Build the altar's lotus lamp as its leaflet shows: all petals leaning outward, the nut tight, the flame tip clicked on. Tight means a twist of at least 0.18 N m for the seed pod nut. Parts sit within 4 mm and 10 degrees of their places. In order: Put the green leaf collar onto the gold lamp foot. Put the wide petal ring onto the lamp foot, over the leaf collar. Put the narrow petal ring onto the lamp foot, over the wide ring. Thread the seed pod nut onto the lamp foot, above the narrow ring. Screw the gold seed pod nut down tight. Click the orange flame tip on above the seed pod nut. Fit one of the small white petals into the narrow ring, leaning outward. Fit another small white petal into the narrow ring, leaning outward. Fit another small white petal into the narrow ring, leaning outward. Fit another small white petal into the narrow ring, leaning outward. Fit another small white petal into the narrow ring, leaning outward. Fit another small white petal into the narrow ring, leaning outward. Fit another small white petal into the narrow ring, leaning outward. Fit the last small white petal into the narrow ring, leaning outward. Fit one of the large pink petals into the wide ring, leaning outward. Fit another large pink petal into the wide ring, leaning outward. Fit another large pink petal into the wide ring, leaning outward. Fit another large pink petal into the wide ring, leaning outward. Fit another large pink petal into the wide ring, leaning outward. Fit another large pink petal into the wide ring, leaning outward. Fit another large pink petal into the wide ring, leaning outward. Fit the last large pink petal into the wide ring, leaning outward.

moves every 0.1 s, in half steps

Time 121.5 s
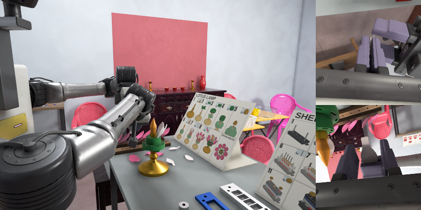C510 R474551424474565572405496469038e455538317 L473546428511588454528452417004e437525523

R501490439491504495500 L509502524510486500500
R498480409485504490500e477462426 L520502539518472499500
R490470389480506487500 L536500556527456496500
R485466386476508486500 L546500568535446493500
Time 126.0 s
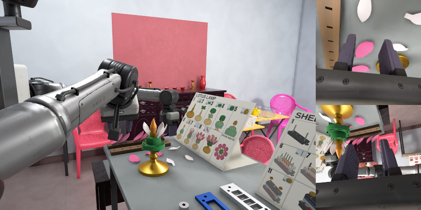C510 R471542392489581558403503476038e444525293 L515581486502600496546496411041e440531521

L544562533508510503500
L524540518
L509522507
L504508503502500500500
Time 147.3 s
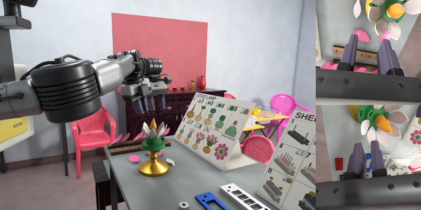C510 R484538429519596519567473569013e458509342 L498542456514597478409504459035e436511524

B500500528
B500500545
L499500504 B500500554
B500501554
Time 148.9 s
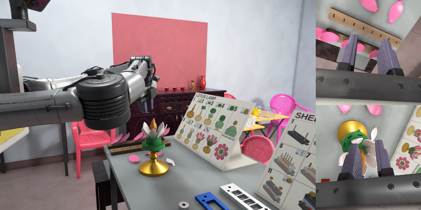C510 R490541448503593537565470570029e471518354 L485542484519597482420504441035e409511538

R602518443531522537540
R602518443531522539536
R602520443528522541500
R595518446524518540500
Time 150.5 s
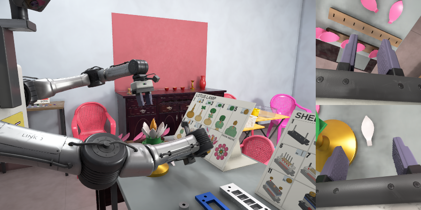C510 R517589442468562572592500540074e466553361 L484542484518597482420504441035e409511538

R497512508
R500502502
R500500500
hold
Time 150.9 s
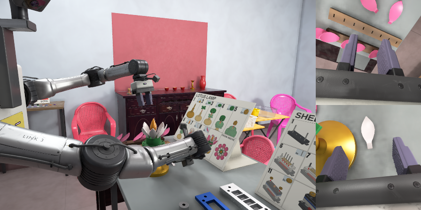C510 R517590443469562572592500540074e465554362 L485542484519597482420504441035e409511538

hold
R495488481 L507516491494502497500
R488474456498502498500 L519536481489506494500
R477458422495502495500 L532562464479510493500
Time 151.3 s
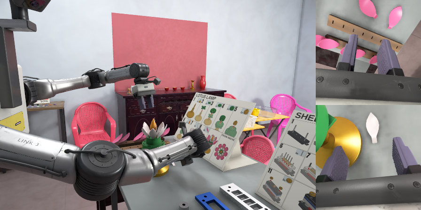C510 R515587437470563572592499539074e466555354 L487547481521595476418503443035e410514538

R466444404491502495500 L541582454471512490500
R455430406483506489500e498468366 L548594449468512485500
R449426424478508485500e497448384 L550594449466512483500
R453438446478506487500 L550596451466512483500
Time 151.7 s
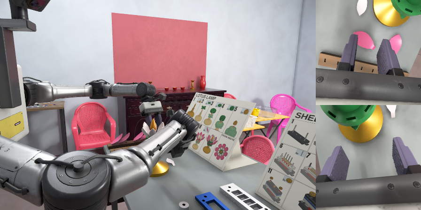C510 R505572418480574564594495535074e466549326 L498567470526583452413499451035e414529535

R466456469483504489500 L550596451466512483500
R482476487491502495500 L548594453466512483500
L545586456468510483500e518582458
L536568465476508486500
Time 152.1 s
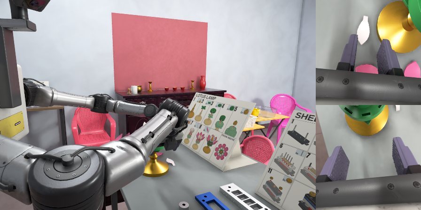C510 R502568415484579559594494533074e465544320 L508586460530566431409499459035e419547527

L524544477485506490500
R500500500 L512522490493502495500
hold
L500502500
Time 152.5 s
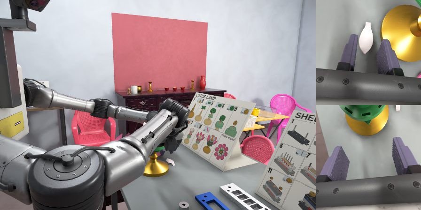C510 R502568415483579559594494534074e465544320 L510590458531562427408500461035e420554523

hold
hold
L500500500
L502502498500500500504
L505506493
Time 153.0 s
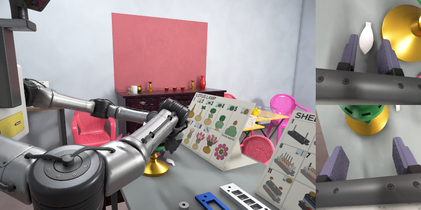C510 R502568415483579559594494534074e465544320 L510591458531562428408500460035e420554522

L508510485
L511516477
L511518477
L509516479
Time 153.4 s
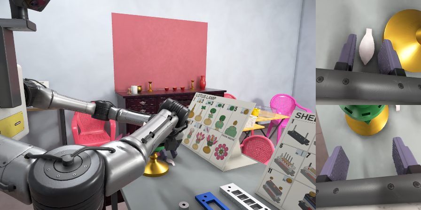C510 R502568415483579559594494534074e465544320 L512594453531562427408499461039e423556519

L506512485
L503510490
L503506494
hold
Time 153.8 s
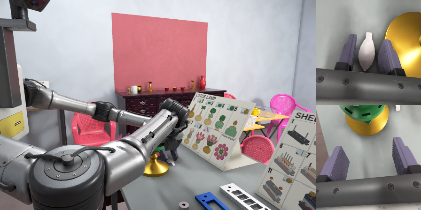C510 R502568415483579559594494534074e465544320 L513596451531562428408500460039e424557516

hold
hold
L500500498500500500461
hold
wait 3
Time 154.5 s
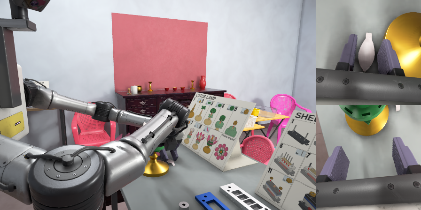C510 R502568415483579559594494534074e465544320 L513596451531562428408500460033e424557516

hold
hold
hold
L500498502
L497492506
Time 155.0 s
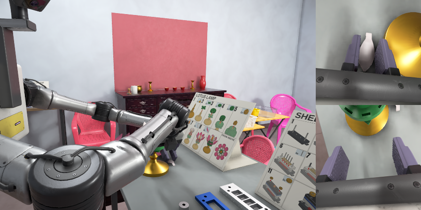C510 R502568415483579559594494534074e465544320 L513596451531562428408500460027e424557516

L504486511
L522482517
L536490518
L541504512
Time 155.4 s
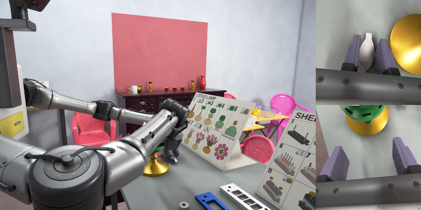C510 R502568415483579559594494534074e465544320 L517593455531562428408499460027e426555515

L530514504
L514516502
L502512502
hold
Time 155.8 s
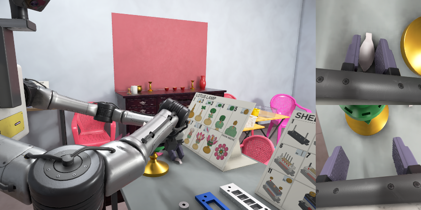C510 R502568415483579559594494534074e465544320 L521596455531562428408499460027e429557510

hold
hold
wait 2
L500500500500500500513
hold
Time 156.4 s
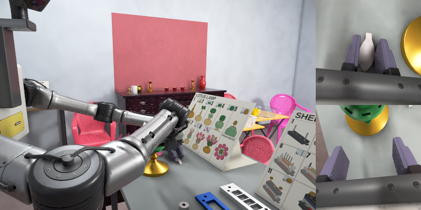C510 R502568415483579559594494534074e465544320 L521596455531562428408500460027e428557511

hold
hold
hold
hold
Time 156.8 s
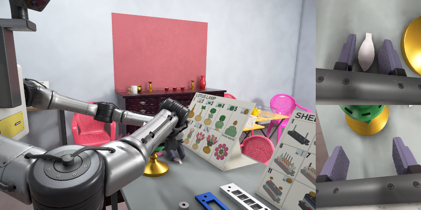C510 R502568415483579559594494534074e465544320 L521596455531562428408500460040e428557511

hold
L499494506
L496488514
L490482523
L488478528
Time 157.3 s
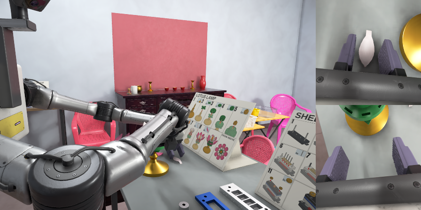C510 R502568415483579559594494534074e465544320 L520593458531562428408500460040e427556513

L490480525
L493486517e493488517
Le497490510
hold
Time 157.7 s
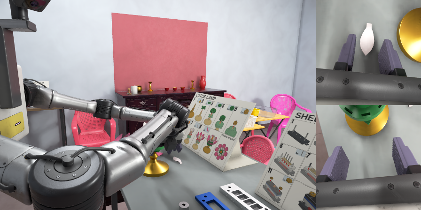C510 R502568415483579559594494534074e465544320 L518590462531562428408500460040e425553517

hold
hold
L498480500
L498462500
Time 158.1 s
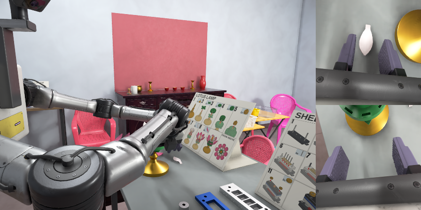C510 R502568415483579559594494534074e465544320 L518587462531562428408500460040e425553517

L502452502
L502458500
L500472498
hold
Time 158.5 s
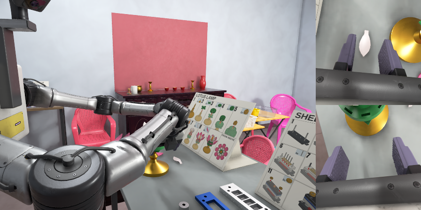C510 R502568415483579559594494534074e465544320 L518580462531562428408500460040e426549519

hold
hold
B500500499
B500500489
B500500472
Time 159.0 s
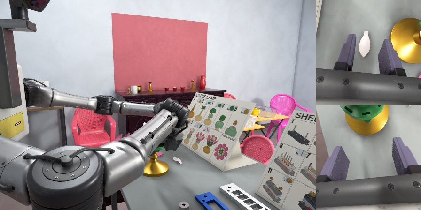C510 R502568414484579560594494533074e464544319 L519580460530562427408500461040e427549518

B500500455
B500500446
B500500446
B500500454
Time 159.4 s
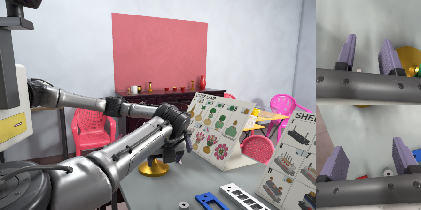C510 R502568391493579561598494518074e451544304 L526580435519562423403499476040e443549506

B500500470
L499500506
hold
hold
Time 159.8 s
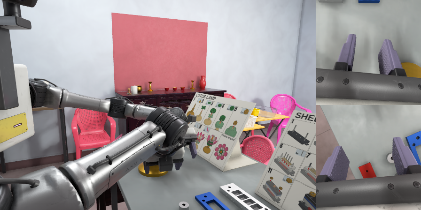C510 R501568384496579562599494513074e445544299 L527580426515562423402500481040e449549502

hold
hold
hold
hold
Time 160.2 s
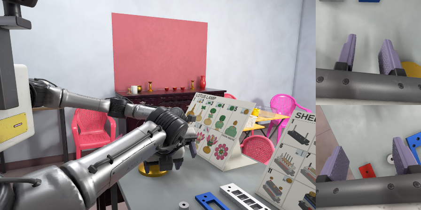C510 R501568384496579562599494513074e445544299 L527580426515562423402500481040e449549502

hold
L498504514512498504500
L494510527525496510500
L491514547542492514500
